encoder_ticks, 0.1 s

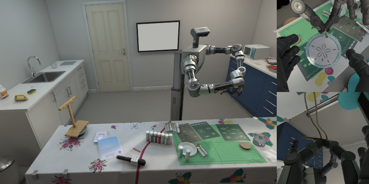R joints 37 60 -25 98 -83 99 20, 477 -329 382, -6 50 -87, -99 -13 0, 0, tips 0 -8 146, 23 78 145, 0 3 147, -23 78 145. L joints 99 -4 -128 83 9 17 171, 490 -271 367, -13 -79 -60, -98 21 -6, 89, tips 0 54 145, 23 -53 147, 0 -53 147, -23 -53 147. Torso joints 828. Base. Camera 494 -1879 1081, -49 75 -44, 85 52 -5
2468,2728,1764,3161,1105,3177,2275,0,0,-8,146,23,78,145,0,3,147,-23,78,145,3177,2002,588,2993,2150,2242,3993,89,0,54,145,23,-53,147,0,-53,147,-23,-53,147,828,0,0,2048

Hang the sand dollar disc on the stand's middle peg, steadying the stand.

2469,2727,1763,3161,1104,3177,2275,0,0,14,133,23,78,145,0,-31,125,-23,78,145,3179,1975,572,2988,2216,2226,3945,90,0,55,145,23,-53,147,0,-53,147,-23,-53,147,828,0,0,2048
